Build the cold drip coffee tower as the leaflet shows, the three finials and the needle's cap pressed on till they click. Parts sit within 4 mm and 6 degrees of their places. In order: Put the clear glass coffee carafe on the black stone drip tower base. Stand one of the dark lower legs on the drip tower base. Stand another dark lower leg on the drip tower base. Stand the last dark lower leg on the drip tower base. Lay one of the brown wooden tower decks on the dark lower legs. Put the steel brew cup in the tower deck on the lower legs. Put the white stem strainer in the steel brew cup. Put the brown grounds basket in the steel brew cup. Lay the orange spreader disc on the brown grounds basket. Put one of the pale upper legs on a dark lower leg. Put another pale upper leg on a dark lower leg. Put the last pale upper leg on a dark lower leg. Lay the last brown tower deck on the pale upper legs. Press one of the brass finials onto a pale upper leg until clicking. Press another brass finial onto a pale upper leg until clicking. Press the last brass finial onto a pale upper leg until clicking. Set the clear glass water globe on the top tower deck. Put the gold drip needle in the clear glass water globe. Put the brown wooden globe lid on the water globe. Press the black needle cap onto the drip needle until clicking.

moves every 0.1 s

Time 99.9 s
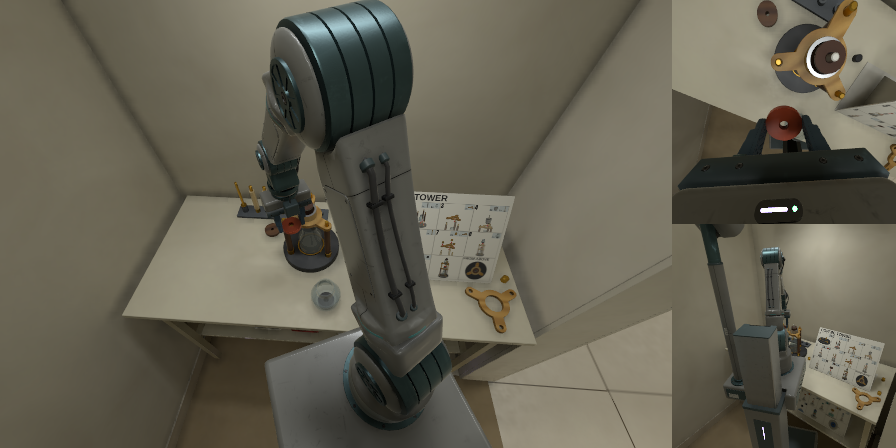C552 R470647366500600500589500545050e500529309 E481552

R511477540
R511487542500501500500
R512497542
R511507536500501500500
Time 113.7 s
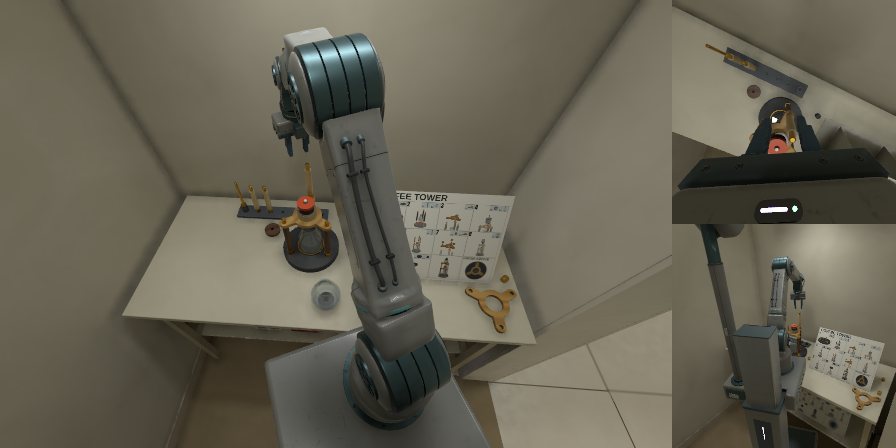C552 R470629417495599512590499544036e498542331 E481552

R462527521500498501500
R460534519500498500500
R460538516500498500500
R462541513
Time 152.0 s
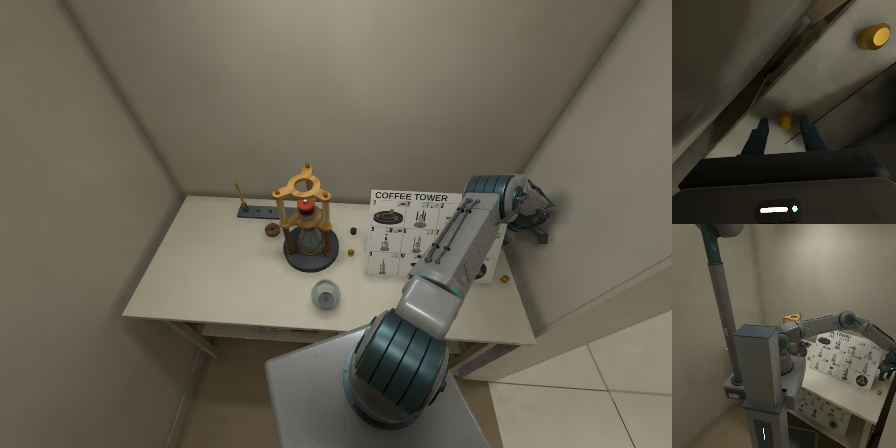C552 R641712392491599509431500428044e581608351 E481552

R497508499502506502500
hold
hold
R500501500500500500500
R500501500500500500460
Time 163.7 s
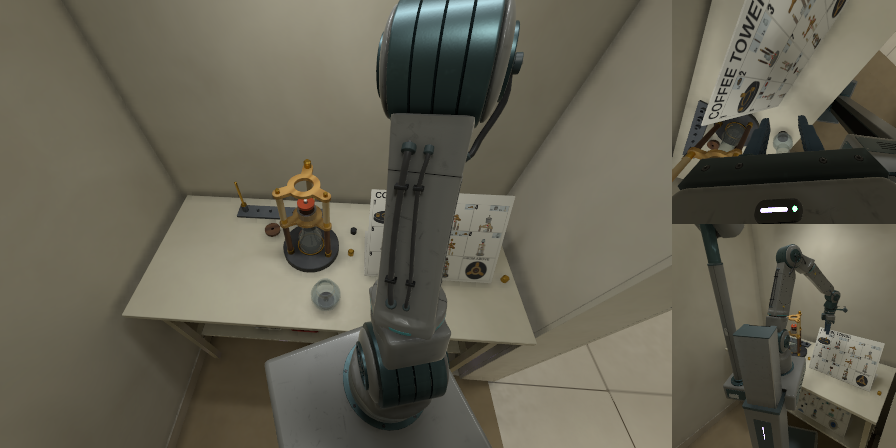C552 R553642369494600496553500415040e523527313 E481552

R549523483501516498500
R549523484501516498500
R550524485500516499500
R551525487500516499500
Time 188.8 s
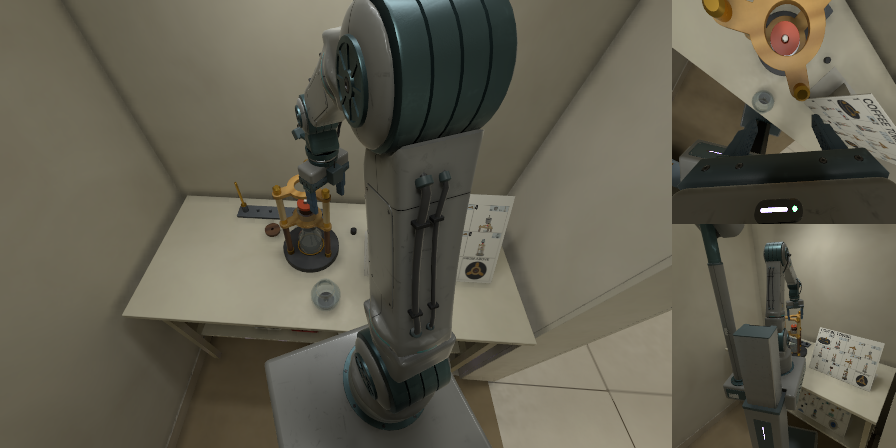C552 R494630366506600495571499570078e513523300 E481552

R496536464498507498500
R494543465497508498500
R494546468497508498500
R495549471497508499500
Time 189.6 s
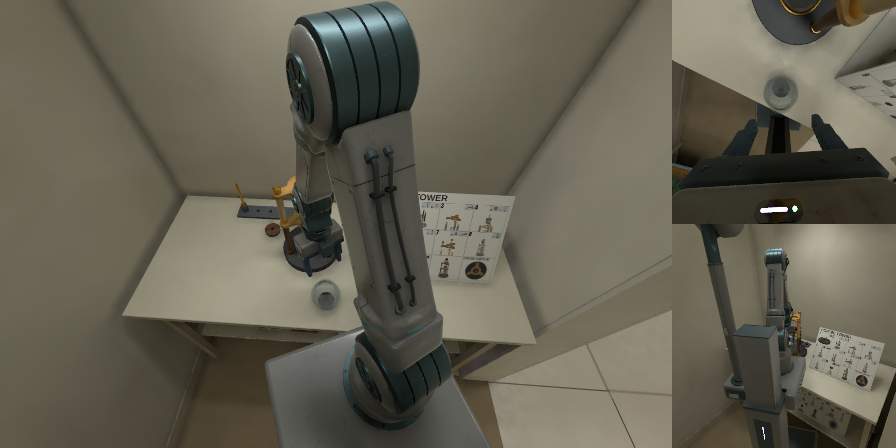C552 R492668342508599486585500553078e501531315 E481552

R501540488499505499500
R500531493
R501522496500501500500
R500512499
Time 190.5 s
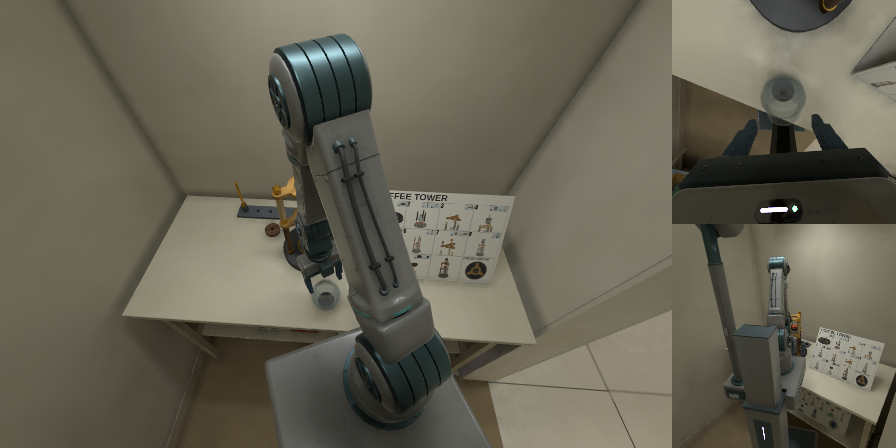C552 R492682338509598485588500548078e495540327 E481552

R500509500
R500518501499500500500
R500522501
R500519501
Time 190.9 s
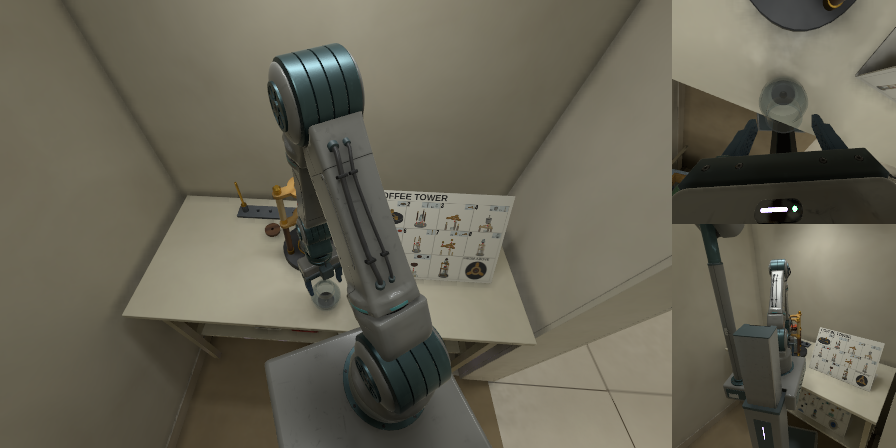C552 R492687338509598484587500548078e493544331 E481552

R500515500
R500512500
R500508500
hold
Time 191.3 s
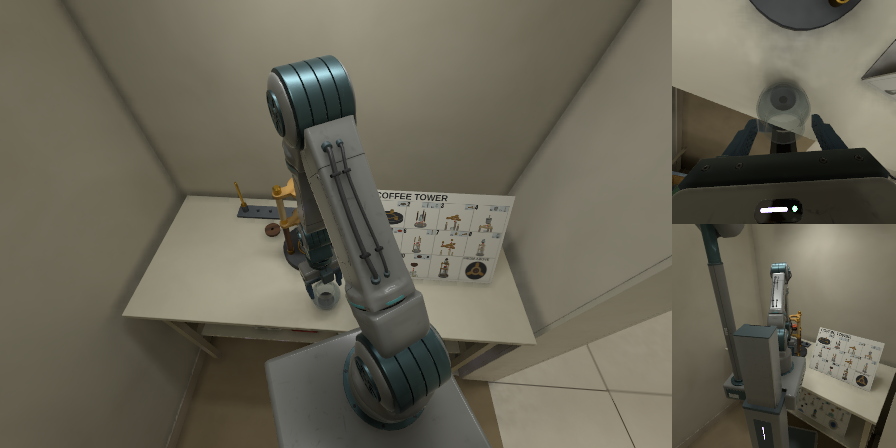C552 R492692338509598484588500548078e491548335 E481552

hold
hold
R501501500500500500460
R501501500500500500460
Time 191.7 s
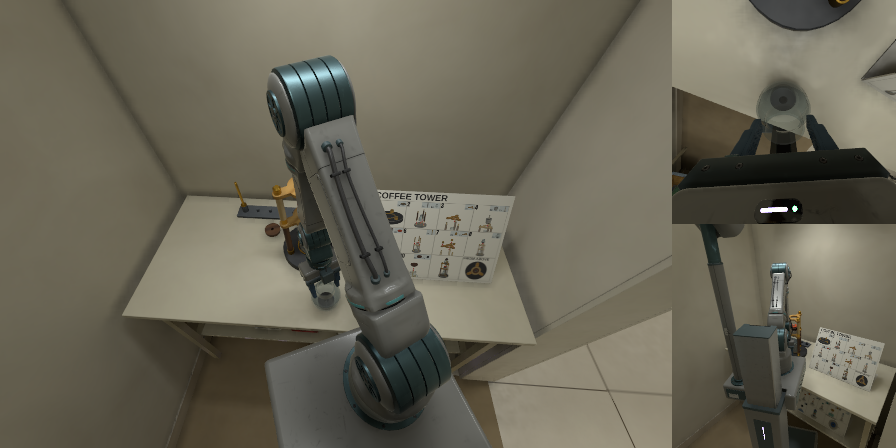C552 R492692338509598484587500548054e491548335 E481552

R500501500500500500460
R500501499500500500490
R500495500500500500490
R500484500500500500490
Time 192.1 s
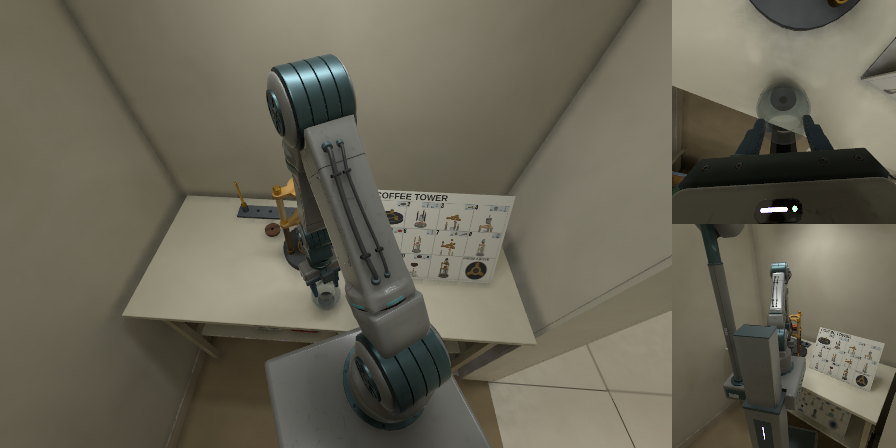C552 R492691338509598484587500548055e492548335 E481552

R499470501
R499458501
R498451503
R497448505500501500500
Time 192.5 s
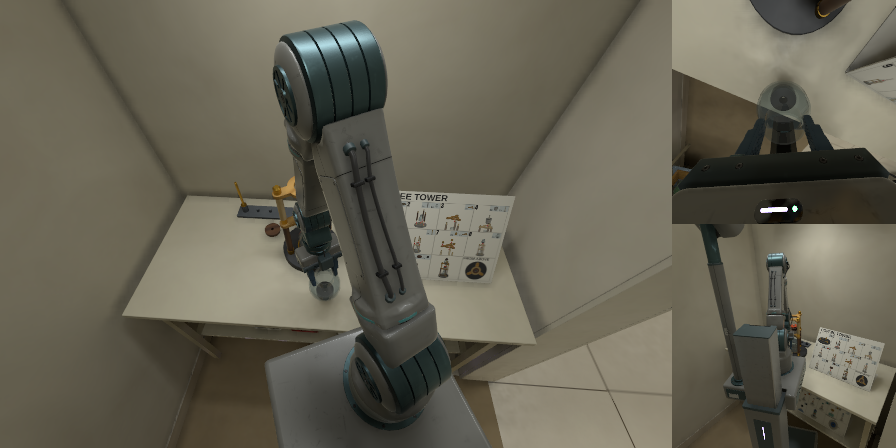C552 R491673339509598484588500548055e498535321 E481552

R495448507
R493449510500501500500
R491450513
R488450516500501500500
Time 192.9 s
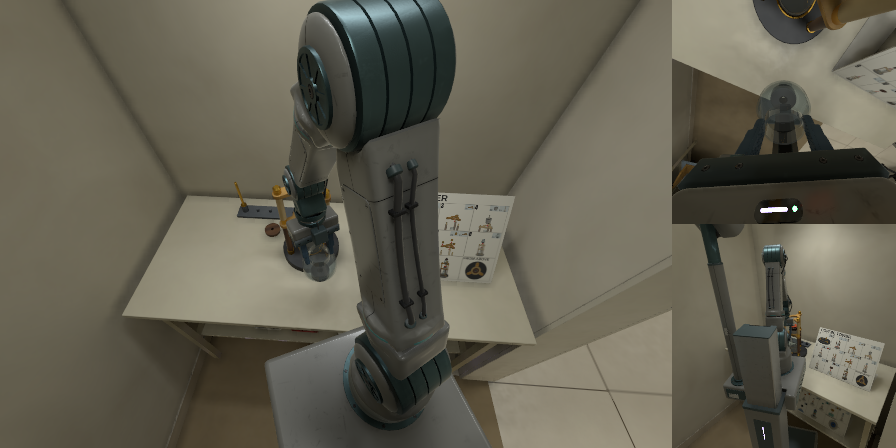C552 R488651344508598484588500547055e506526305 E481552

R487451518
R487452518500501500500
R487452519
R487452520500501500500
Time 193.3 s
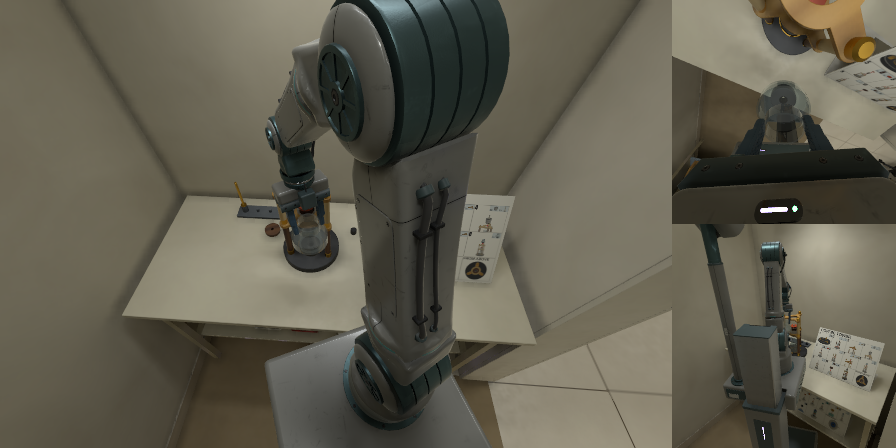C552 R483630352508598484589500546055e510523297 E481552

R488454523
R490456528500501500500
R493460534
R495465539
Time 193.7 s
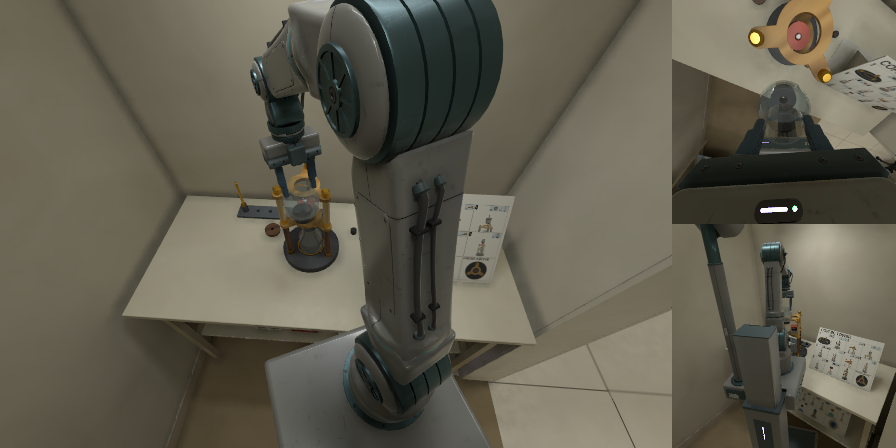C552 R479612364508598484589500545055e510523298 E481552

R496474544501501500500
R497485548
R498496546
R499504540
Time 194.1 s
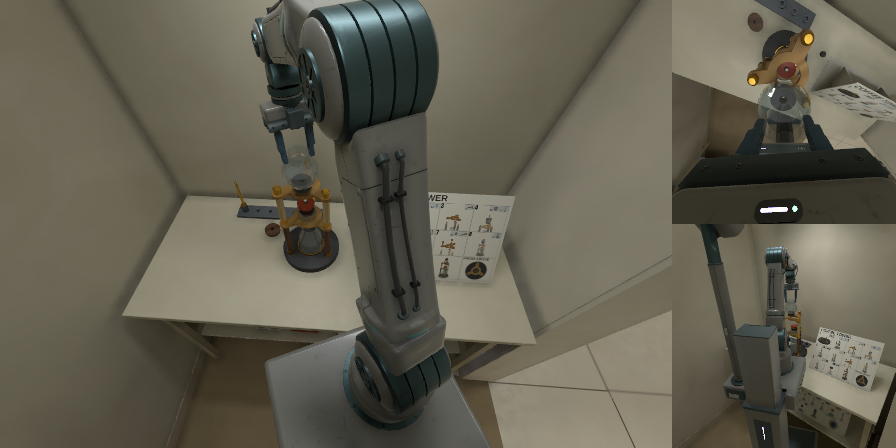C552 R478606381508598484590499544055e505528311 E481552

R500509529
R500512518
R500511509
hold
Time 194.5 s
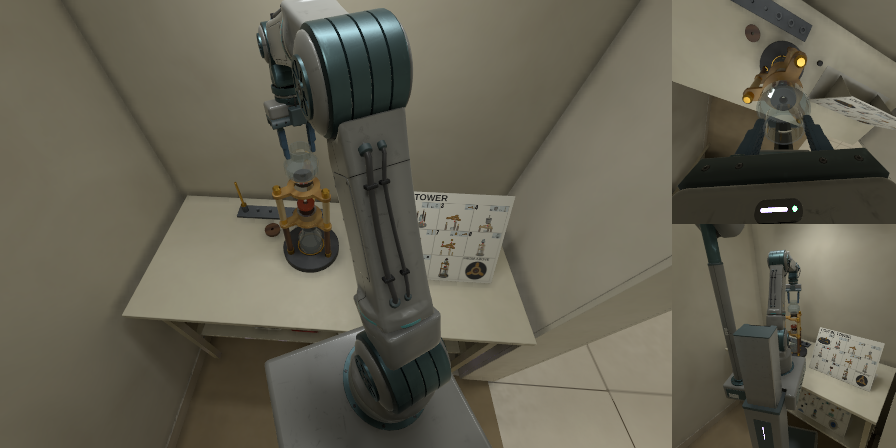C552 R477610390508598485590499544055e503532318 E481552

R500502500
hold
hold
R500502500499501500500
R499504500
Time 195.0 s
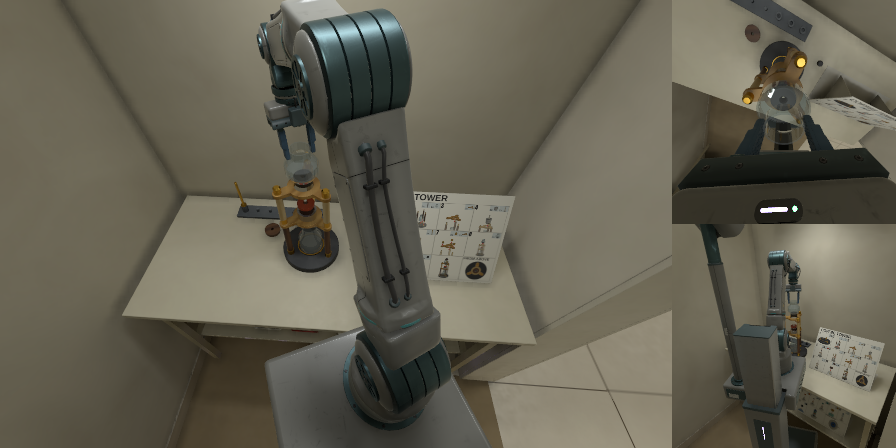C552 R477610390508598484590499543055e503532319 E481552

R499505500499500500500
R499505500
R500506500
R500506500
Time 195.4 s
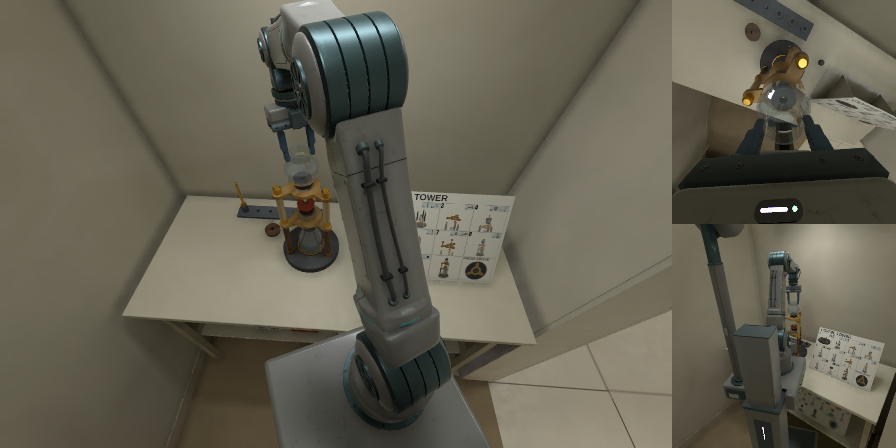C552 R477612390508598484590500543055e502533320 E481552

R500506500
R500506499
R501506499
R500506500
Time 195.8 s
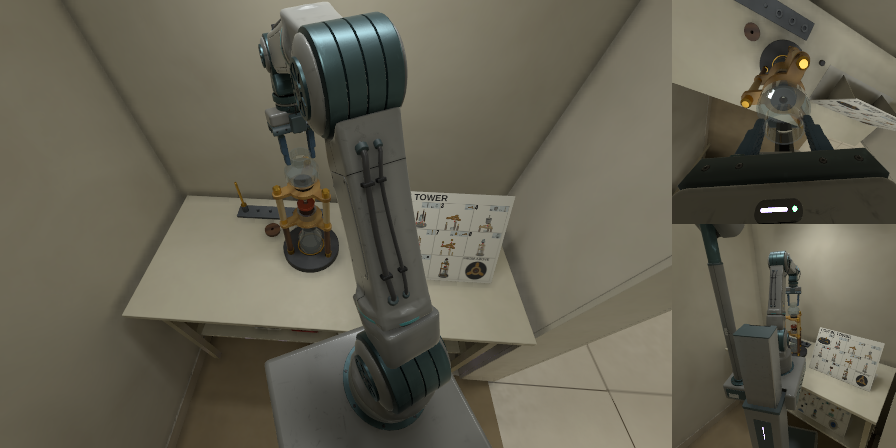C552 R477615390508598484590500543055e502533320 E481552

R500506500
R500506500
R500506500
R500506500
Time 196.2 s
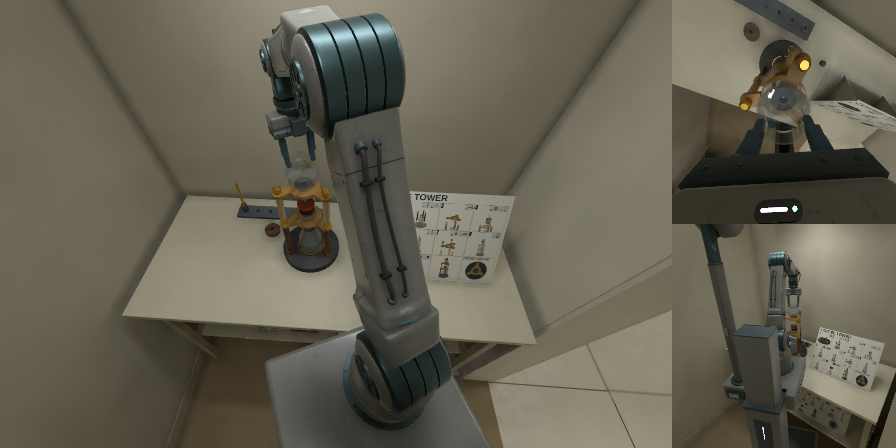C552 R477616390508598484590500543055e502534321 E481552

R500506500
R500506500
R501504500
R500500500
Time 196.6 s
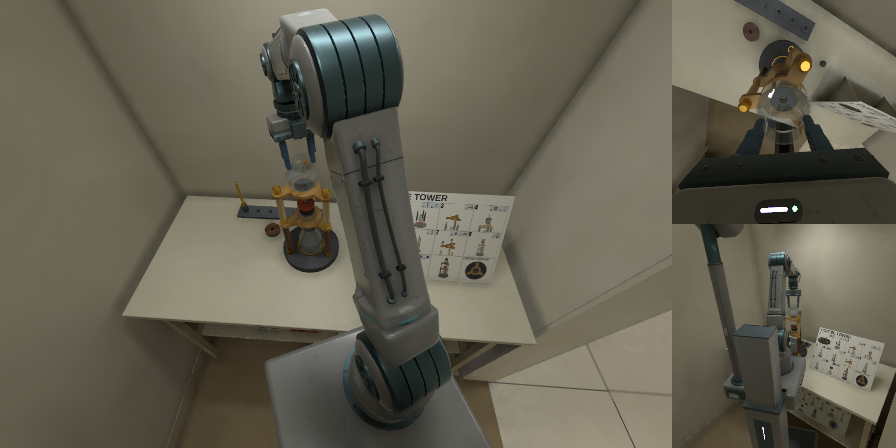C552 R477618390508598484590500543055e501534321 E481552

hold
hold
hold
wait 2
R501501500500500500515
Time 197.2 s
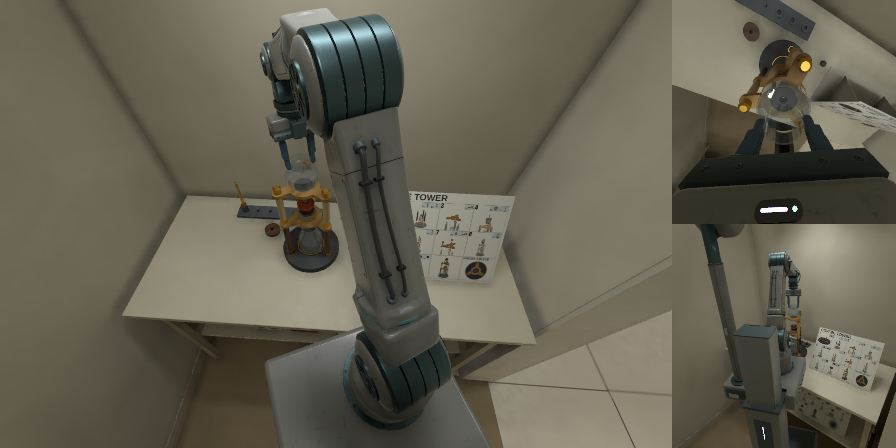C552 R477618390508598484590500543055e502534321 E481552

hold
hold
hold
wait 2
R499492500
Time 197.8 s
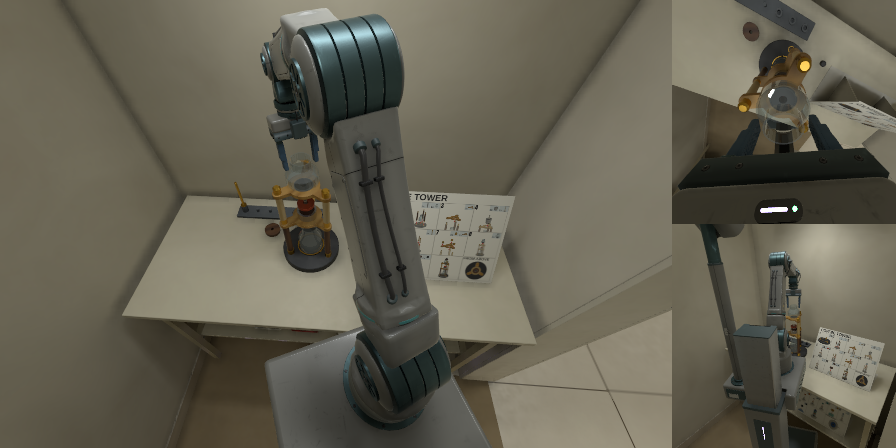C552 R477618390508598483590500543070e502534321 E481552

R497483501501500501500
R495481504502499501500
R492486508503499501500
R486490513503499502500
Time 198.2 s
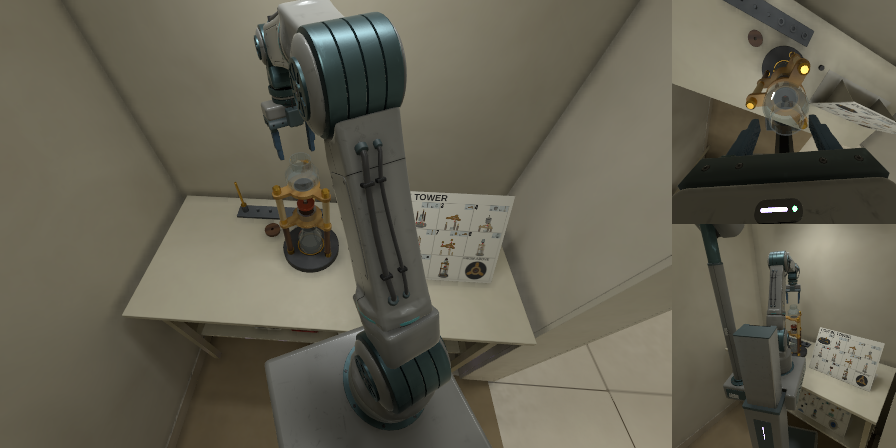C552 R475611392507599486590500544070e502533320 E481552

R480493518504498502500
R472502523505497503500
R465512527507497504500
R460522530509497505500
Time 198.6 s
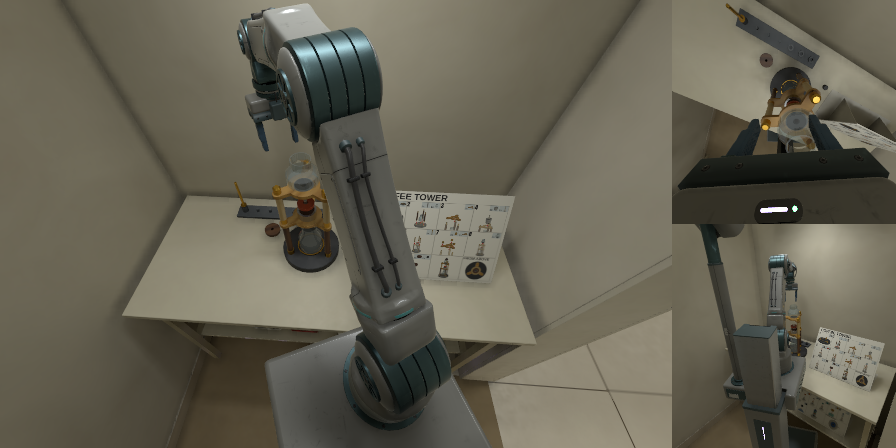C552 R464611401503600493588500547070e497538325 E481552

R459527530510496505500
R459532529511495506500
R460535528511495506500
R460536527511495507500
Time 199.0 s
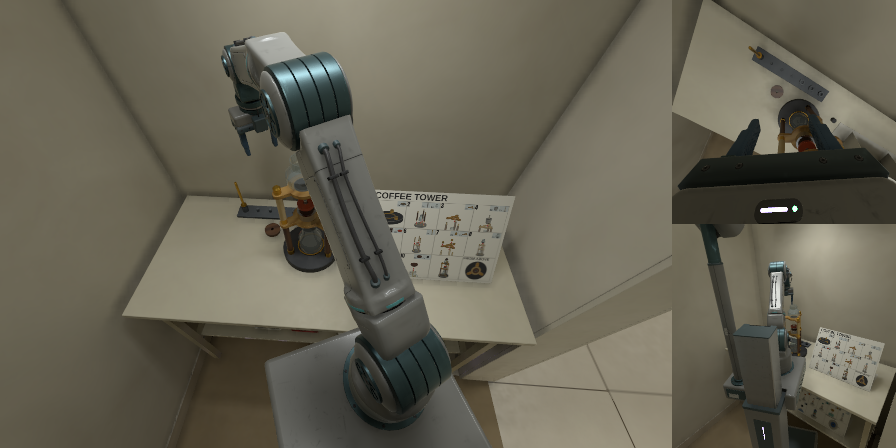C552 R445625414494599509584500554070e490546333 E481552

R461537526511496507500
R462539525511496507500
R463540524511496507500
R463540522510495507500
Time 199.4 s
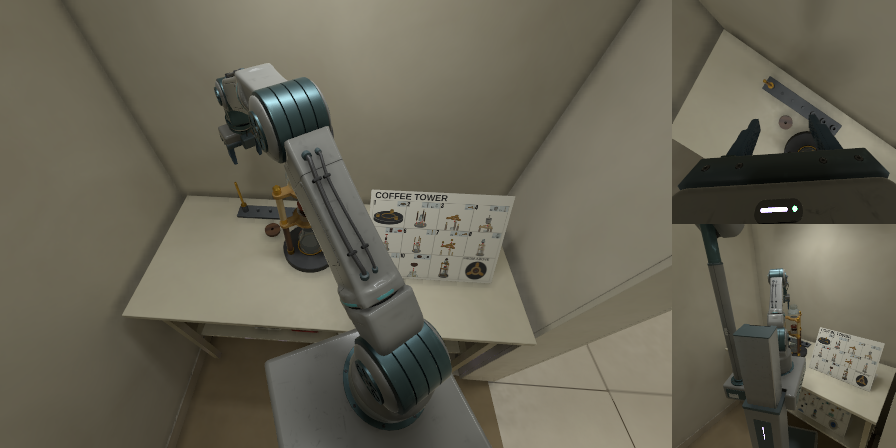C552 R429641424484596523581500559070e483556339 E481552

R463541521509496507500
R464542520508496506500
R465542517507497505500
R470539513
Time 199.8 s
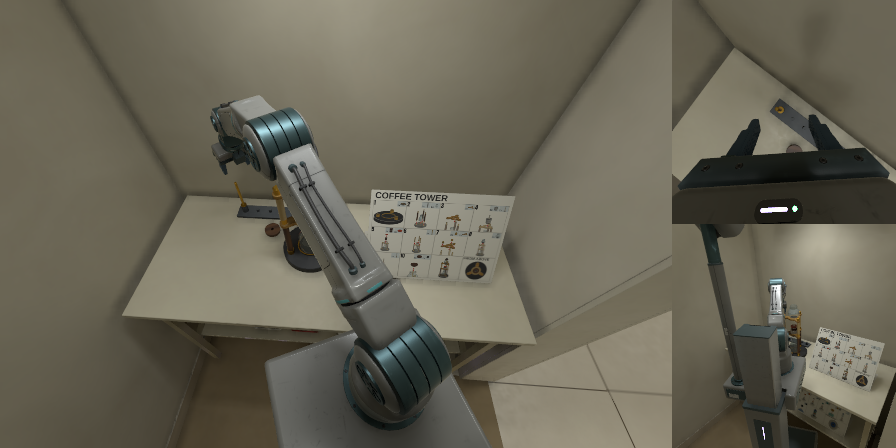C552 R414658432476592531578500563070e476571345 E481552

R476535510502500502500
R485529507501500501500
R492522504
R496512501
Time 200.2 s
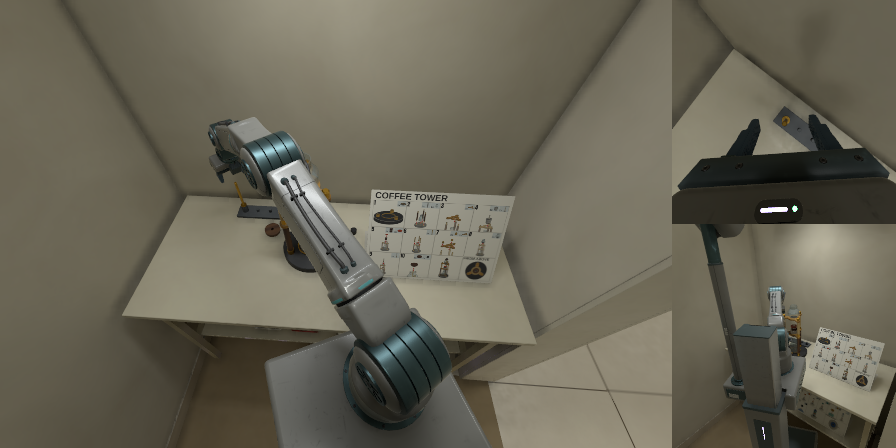C552 R409668434475592532578500563070e471584348 E481552

hold
hold
R501501500
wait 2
R501510500500500500460
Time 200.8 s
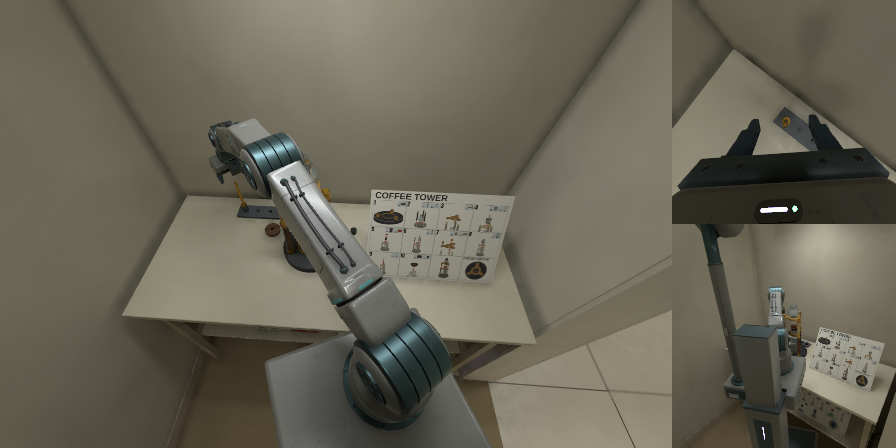C552 R408669434475591532578500563070e471584349 E481552

R501520500
R501526501
R500523501
R500519500
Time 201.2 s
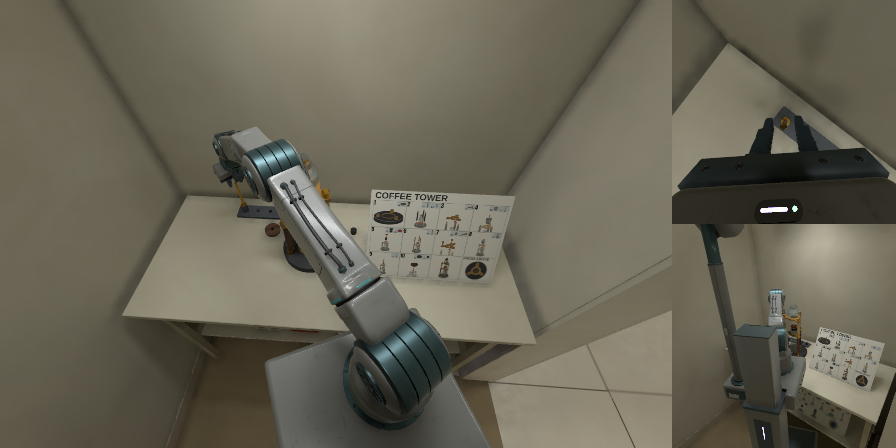C552 R409677435475591532578500563030e470589350 E481552

R500514500
R500508500
hold
hold
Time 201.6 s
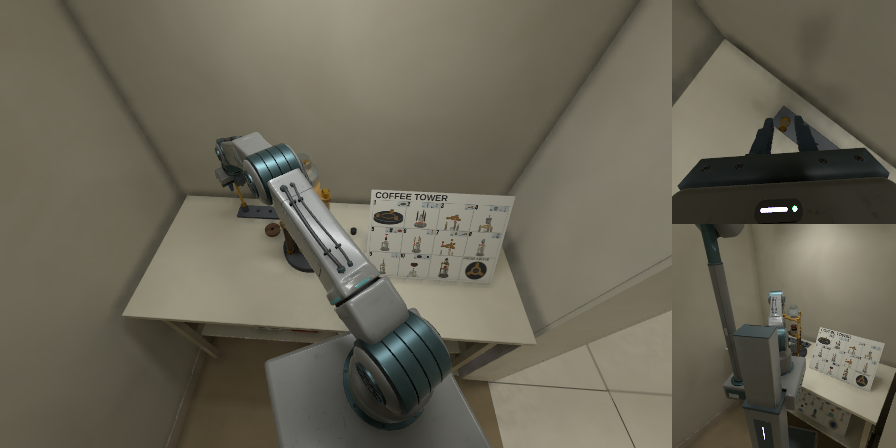C552 R409681435475591532578500563030e470592350 E481552

hold
R500501500500500500470
hold
hold
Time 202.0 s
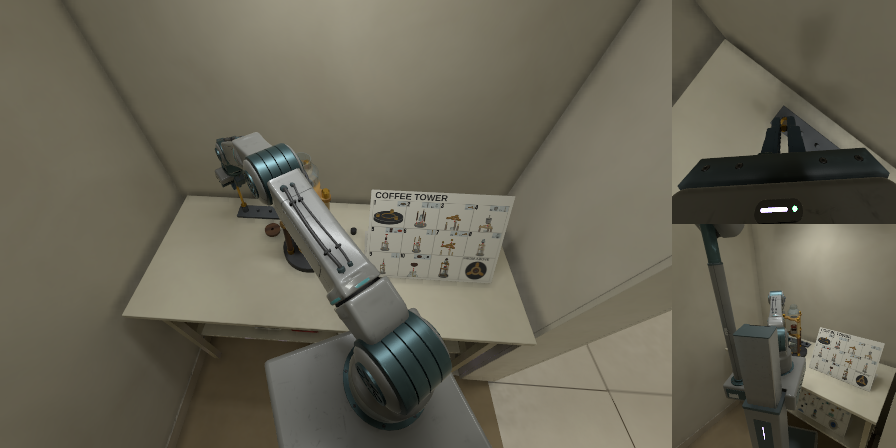C552 R409681435475591532578500563009e470592350 E481552

hold
R500499500
R500489500
R500476500
R502463497500498500500
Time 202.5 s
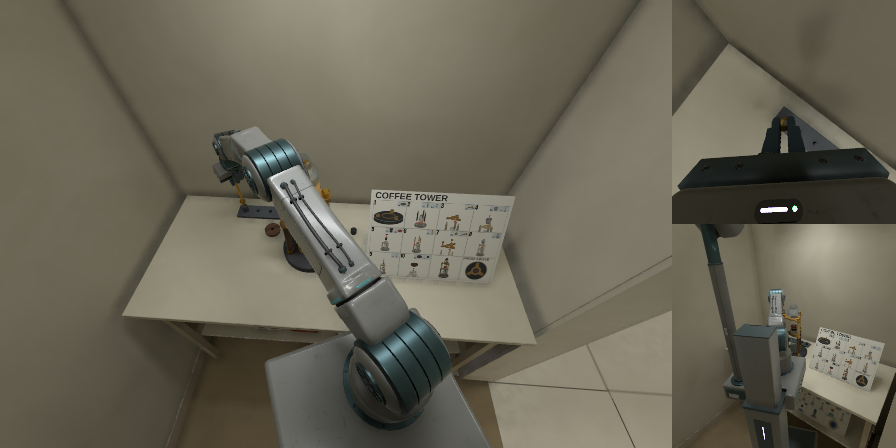C552 R409674434475591532578500563008e470589350 E481552

R505457494500496500500
R509452489500495500500
R513451485500494500500
R516451482500492500500
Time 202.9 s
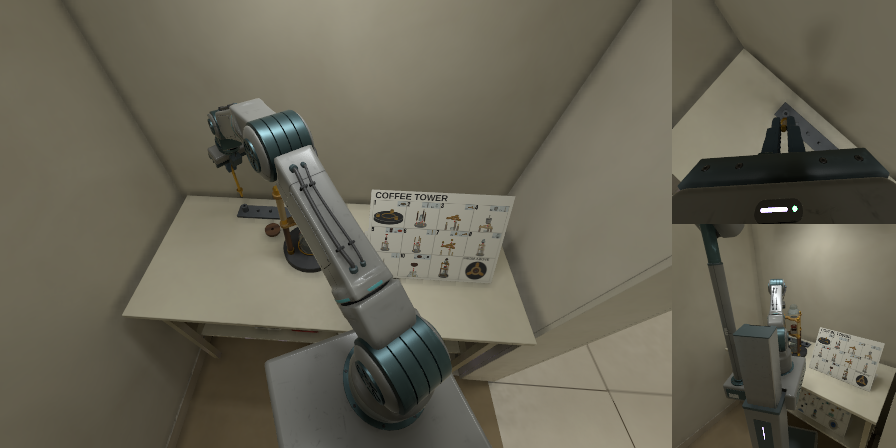C552 R413654430472591530572499569008e476572346 E481552

R518452480500491500500
R520453480499492500500
R521453479499492500500
R523454480500491500500
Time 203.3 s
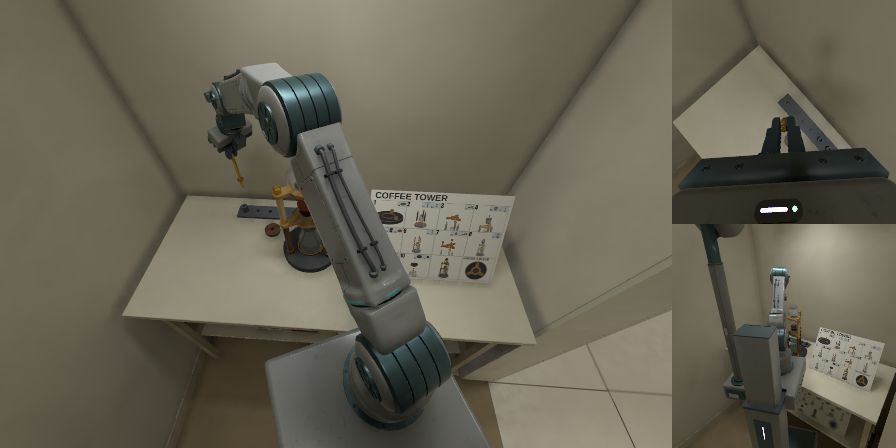C552 R420636422469591527565500576008e487554339 E481552

R524455481500490499500
R525455481500490500500
R526456481499490500500
R527456482499490500500
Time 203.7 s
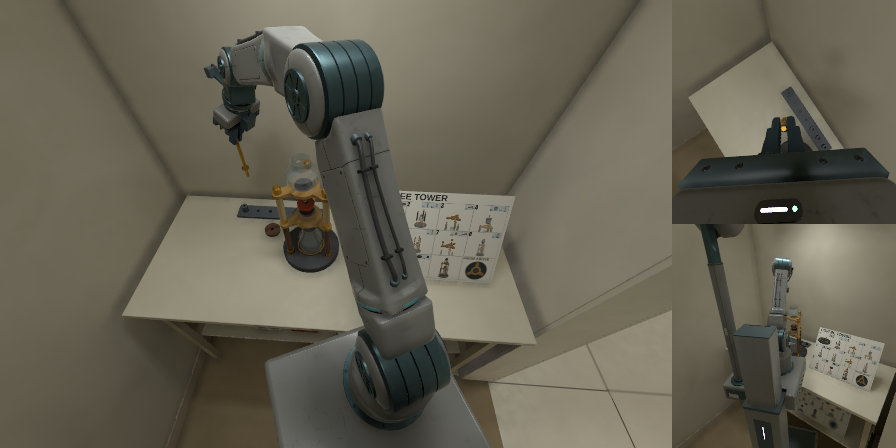C552 R431615413465591521552500586008e498542331 E481552

R528456483500491500500
R527456483500491500500
R528455483500491500500
R528456485499491500500
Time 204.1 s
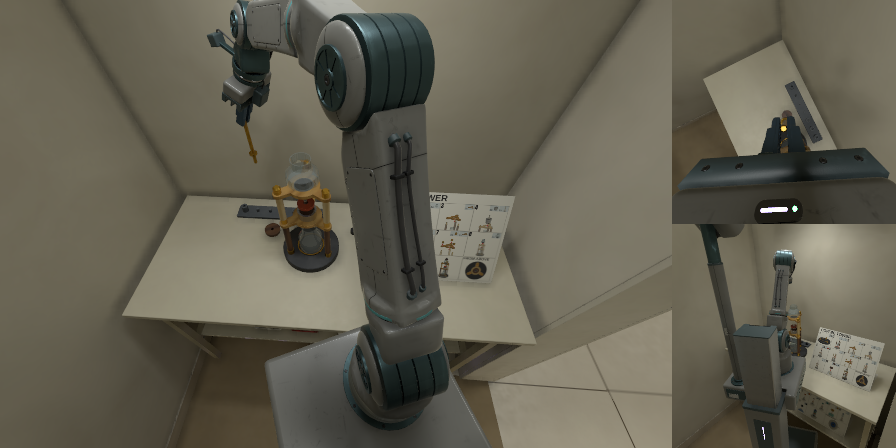C552 R443596406463591517540499591008e508533322 E481552

R530457485499491500500
R534461484500492500500
R538465482500492500500
R542474479500493500500
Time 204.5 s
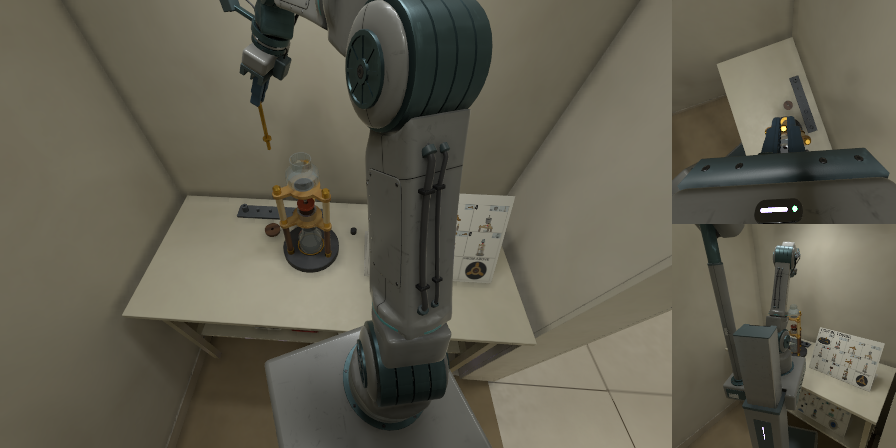C552 R457580399461591513529499596008e516527313 E481552

R545483479500494500500
R542491481500496500500
R535497485
R524505490
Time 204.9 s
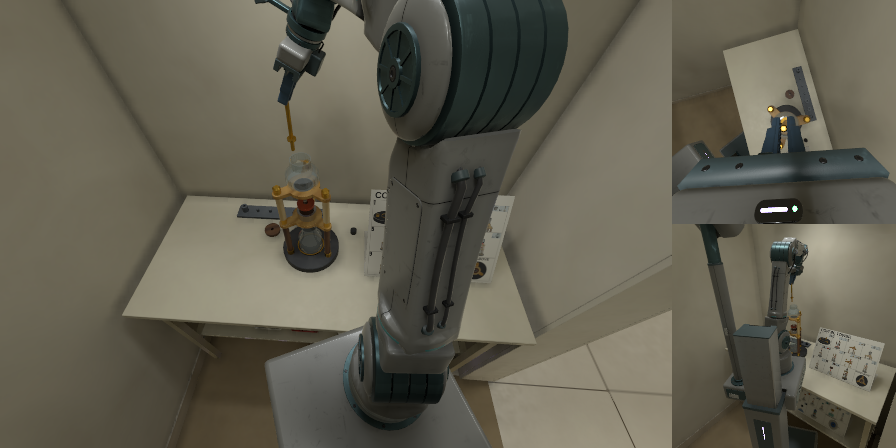C552 R473577392460591511525499597008e521523302 E481552

R515509494499500499500
hold
R502503499
R500501500
hold
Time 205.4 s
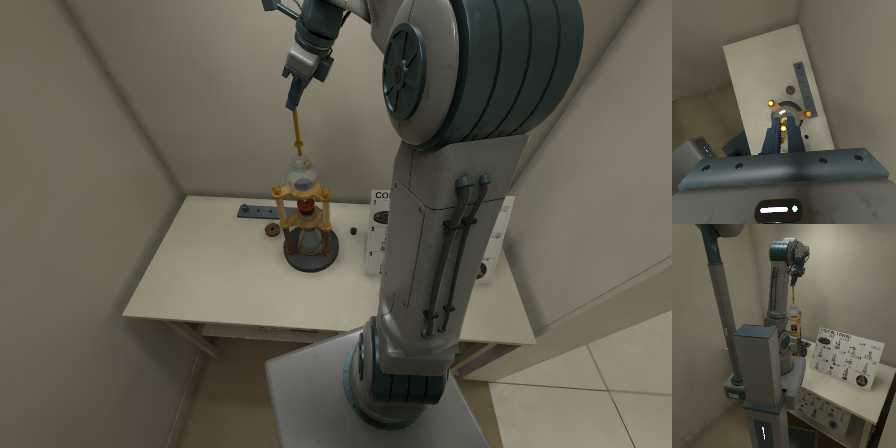C552 R476579390461592510525500597008e522522299 E481552

R501502500
R500510500
R500519500
R500526500
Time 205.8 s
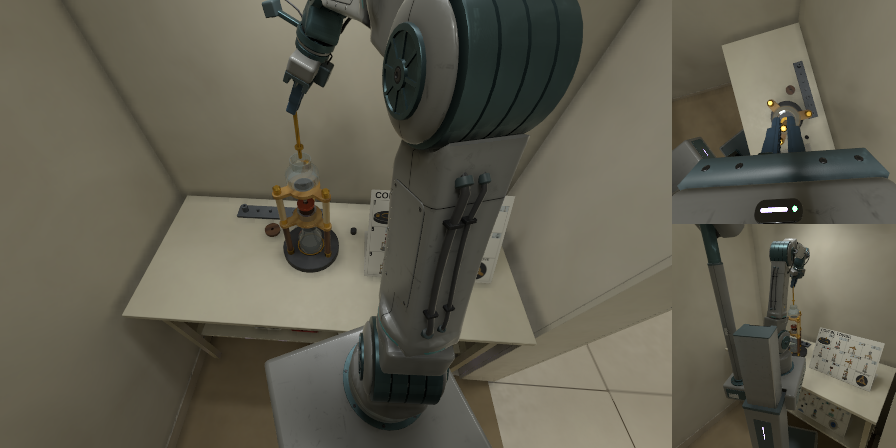C552 R476582391461592510525500597008e522522300 E481552

R500529501
R500530500
R500530500
R500527499
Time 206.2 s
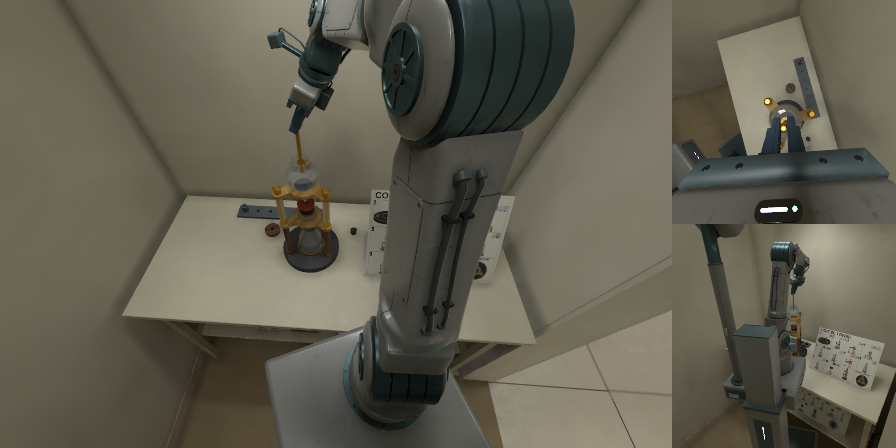C552 R476594391461592510525500597008e522523302 E481552

R501522500
R501517500
R500513500
R500507499
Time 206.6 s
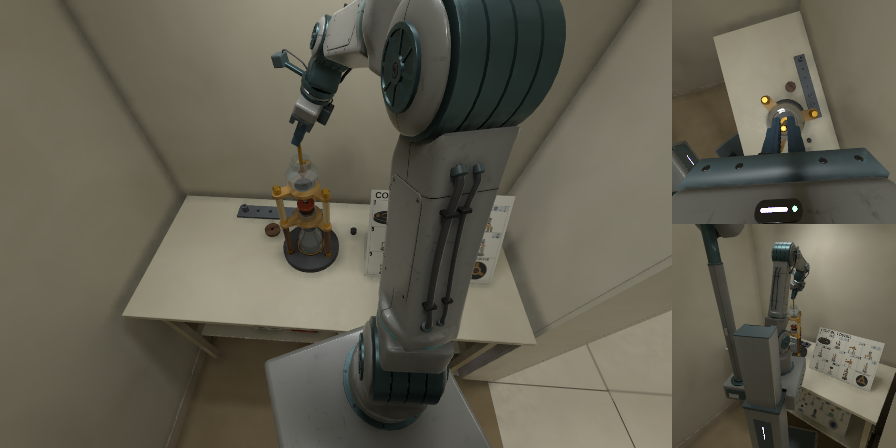C552 R476602391461592510525500597008e522524303 E481552

R500503499
hold
hold
hold
R500503500
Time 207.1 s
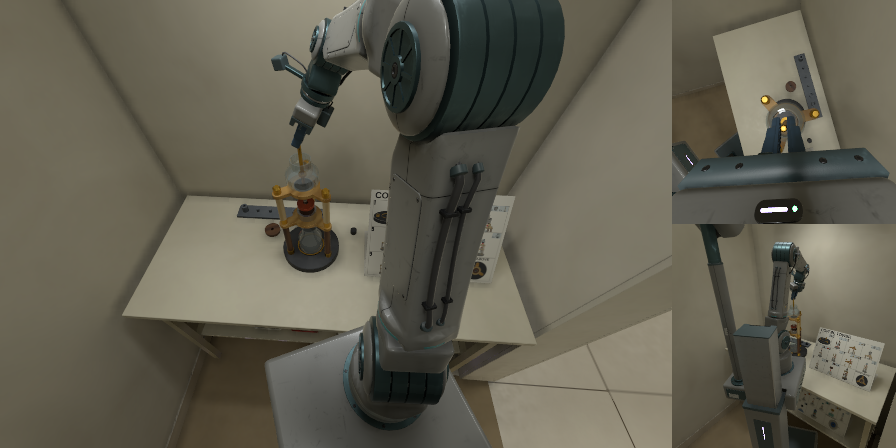C552 R476603390461592510525500597008e522524303 E481552

R500505500
R500507500
R500507500
R501506500
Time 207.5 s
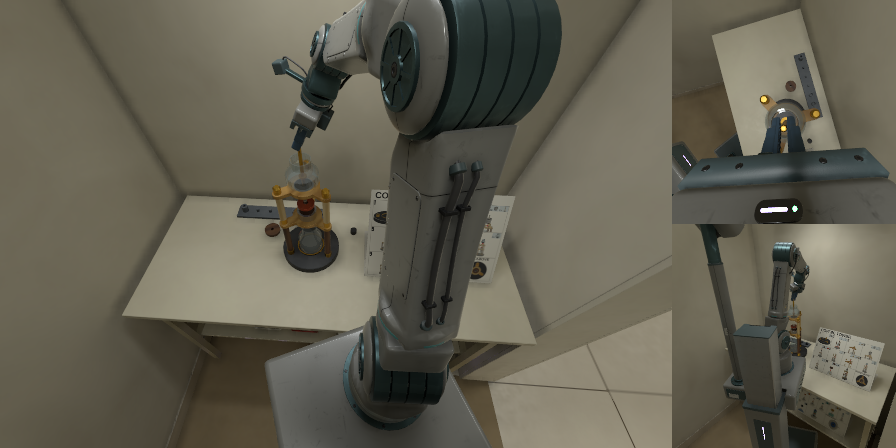C552 R476605391461592510525500597008e522524304 E481552

R501506500
R501507500500500499500
R500507499
R500506499
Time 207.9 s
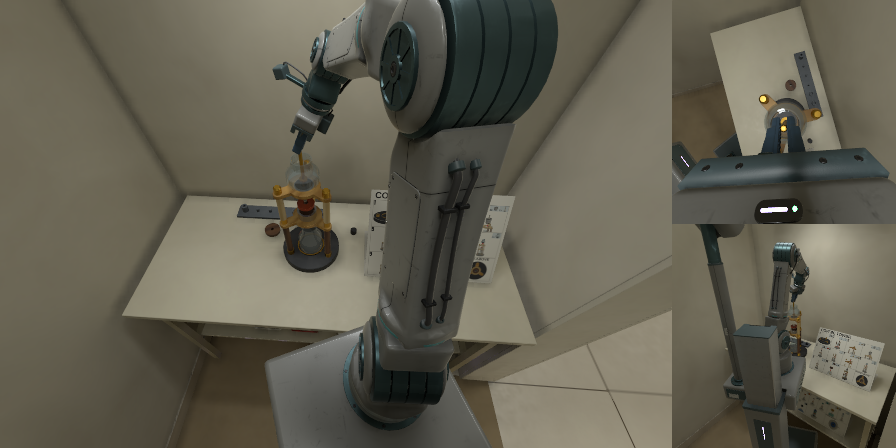C552 R476607390462592510525500597008e522524305 E481552

R500506500
R501507500
R501507500
R501507500
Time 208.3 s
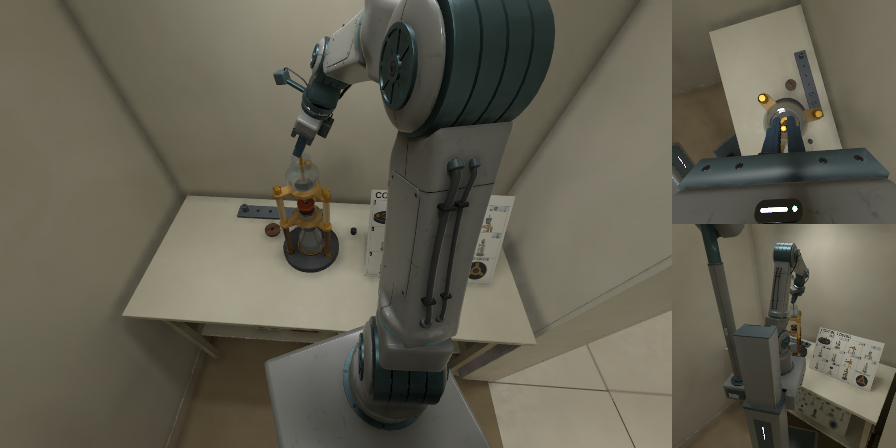C552 R476610390462592510525500597008e522524306 E481552

R500507500
R500507500
R500506500
hold
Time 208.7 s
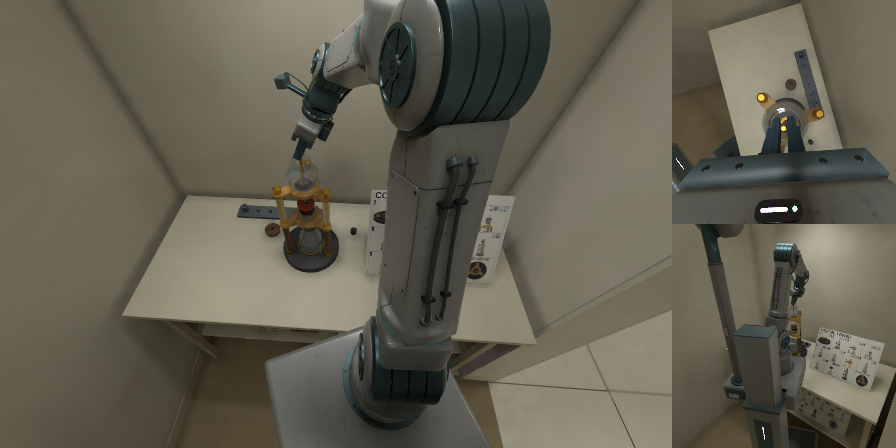C552 R476612391462592510525500597008e522525307 E481552

R500501500
hold
hold
hold
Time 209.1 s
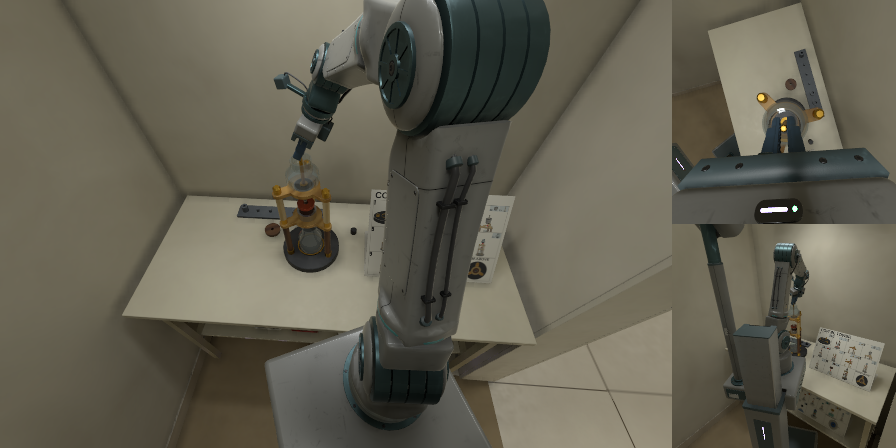C552 R476612390462592510525500597008e522525307 E481552

hold
hold
R501501500500500500540
R501501500500500500540
R501501500500500500540
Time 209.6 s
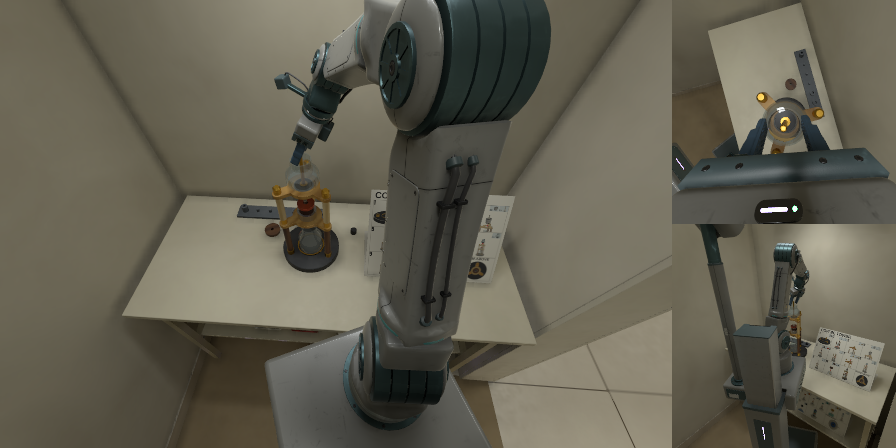C552 R476612390462592510525500597051e522525307 E481552

R500501500500500500530
hold
hold
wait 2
R499490500
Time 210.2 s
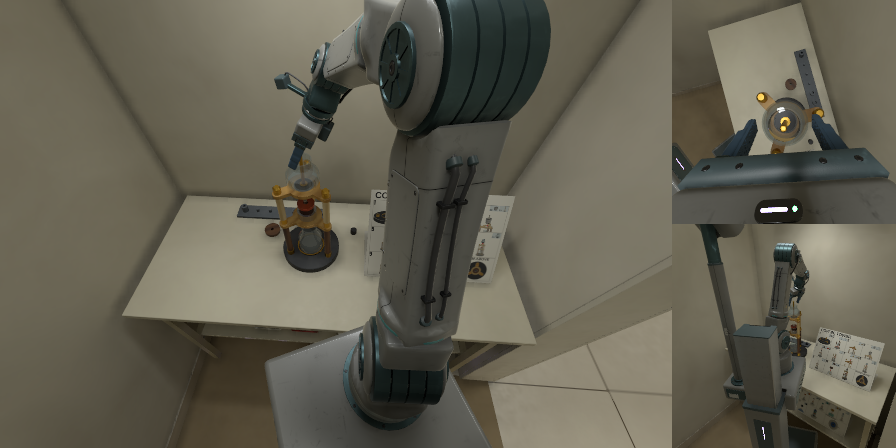C552 R476612390462592510525500597078e522525307 E481552

R497481500500501500500
R493484503500504499500
R486494508500507499500
R476503515500511499500
